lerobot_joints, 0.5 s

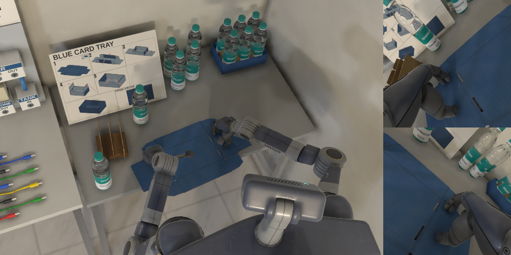R joints 28 66 -90 71 50 -49 31, 615 -79 17, 0 0 -100, 93 37 0, 57, tips 15 11 124, 24 83 125, 7 83 125, -10 40 66, -21 39 60. L joints 40 29 -60 95 5 -78 35, 539 191 17, 1 0 -100, -98 -19 -1, 58, tips 15 -10 124, 24 -83 125, 6 -83 125, -10 -40 66, -21 -40 60. Torso joints 537. Base. Camera -326 345 1635, 52 -16 -84, -20 -98 7
{"right_j1.pos": 27.9, "right_j2.pos": 66.4, "right_j3.pos": -90.1, "right_j4.pos": 70.8, "right_j5.pos": 49.7, "right_j6.pos": -48.9, "right_j7.pos": 30.6, "right_grip.pos": 60, "right_thumb_x.pos": 14.8, "right_thumb_y.pos": 10.8, "right_thumb_z.pos": 124.2, "right_index_x.pos": 24.0, "right_index_y.pos": 83.0, "right_index_z.pos": 125.1, "right_middle_x.pos": 6.5, "right_middle_y.pos": 83.4, "right_middle_z.pos": 124.8, "right_ring_x.pos": -9.5, "right_ring_y.pos": 39.9, "right_ring_z.pos": 65.9, "right_little_x.pos": -21.4, "right_little_y.pos": 38.7, "right_little_z.pos": 59.9, "left_j1.pos": 40.1, "left_j2.pos": 29.2, "left_j3.pos": -60.0, "left_j4.pos": 95.2, "left_j5.pos": 4.7, "left_j6.pos": -78.1, "left_j7.pos": 35.1, "left_grip.pos": 61, "left_thumb_x.pos": 15.0, "left_thumb_y.pos": -9.7, "left_thumb_z.pos": 124.1, "left_index_x.pos": 23.9, "left_index_y.pos": -82.8, "left_index_z.pos": 125.5, "left_middle_x.pos": 6.3, "left_middle_y.pos": -83.1, "left_middle_z.pos": 125.1, "left_ring_x.pos": -9.7, "left_ring_y.pos": -39.9, "left_ring_z.pos": 66.0, "left_little_x.pos": -20.9, "left_little_y.pos": -39.5, "left_little_z.pos": 59.6, "t1.pos": 537.5, "forward.pos": 0.0, "left.pos": 0.0, "turn_left.pos": 0.0}

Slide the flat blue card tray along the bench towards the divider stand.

{"right_j1.pos": 34.1, "right_j2.pos": 63.6, "right_j3.pos": -91.9, "right_j4.pos": 80.4, "right_j5.pos": 41.5, "right_j6.pos": -53.5, "right_j7.pos": 39.4, "right_grip.pos": 60, "right_thumb_x.pos": 14.9, "right_thumb_y.pos": 9.5, "right_thumb_z.pos": 125.0, "right_index_x.pos": 24.0, "right_index_y.pos": 82.8, "right_index_z.pos": 125.1, "right_middle_x.pos": 6.5, "right_middle_y.pos": 83.2, "right_middle_z.pos": 125.0, "right_ring_x.pos": -9.6, "right_ring_y.pos": 39.8, "right_ring_z.pos": 65.9, "right_little_x.pos": -21.2, "right_little_y.pos": 38.6, "right_little_z.pos": 59.9, "left_j1.pos": 41.4, "left_j2.pos": 26.8, "left_j3.pos": -61.6, "left_j4.pos": 97.4, "left_j5.pos": 4.9, "left_j6.pos": -77.3, "left_j7.pos": 32.1, "left_grip.pos": 60, "left_thumb_x.pos": 15.2, "left_thumb_y.pos": -10.1, "left_thumb_z.pos": 124.0, "left_index_x.pos": 23.7, "left_index_y.pos": -83.6, "left_index_z.pos": 125.5, "left_middle_x.pos": 6.5, "left_middle_y.pos": -82.7, "left_middle_z.pos": 125.4, "left_ring_x.pos": -9.7, "left_ring_y.pos": -39.8, "left_ring_z.pos": 65.9, "left_little_x.pos": -21.1, "left_little_y.pos": -39.5, "left_little_z.pos": 59.3, "t1.pos": 537.0, "forward.pos": 0.0, "left.pos": 0.0, "turn_left.pos": 0.0}
